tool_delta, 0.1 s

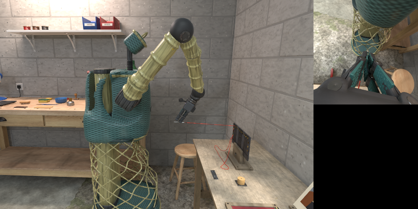R 162 400 1335, -51 85 10, 20 0 98, 3. Base. Camera 1326, 0 22 98, 100 0 0

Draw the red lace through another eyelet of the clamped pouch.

R501500500500500500497 B470500500
